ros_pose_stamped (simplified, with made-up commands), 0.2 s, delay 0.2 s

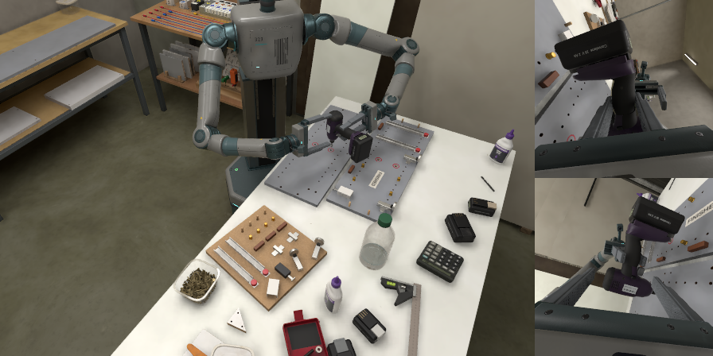R 526 141 986, -34 94 -8, 20 -1 -98, 121. L 538 211 969, 35 -92 -16, -5 -19 98, 45. Base. Camera 1696 -346 1971, -69 13 -71, 21 98 -2
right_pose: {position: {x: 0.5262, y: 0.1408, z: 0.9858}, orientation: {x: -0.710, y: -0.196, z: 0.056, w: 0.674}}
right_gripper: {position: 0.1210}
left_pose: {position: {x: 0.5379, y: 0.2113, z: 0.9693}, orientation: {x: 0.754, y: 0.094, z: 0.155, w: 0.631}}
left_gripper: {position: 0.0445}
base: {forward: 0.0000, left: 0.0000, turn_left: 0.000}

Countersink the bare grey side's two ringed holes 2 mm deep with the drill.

right_pose: {position: {x: 0.5080, y: 0.1892, z: 0.9784}, orientation: {x: -0.710, y: -0.196, z: 0.055, w: 0.674}}
left_pose: {position: {x: 0.5372, y: 0.2121, z: 0.9703}, orientation: {x: 0.752, y: 0.095, z: 0.156, w: 0.634}}
left_gripper: {position: 0.0345}
base: {forward: 0.0001, left: 0.0000, turn_left: 0.000}
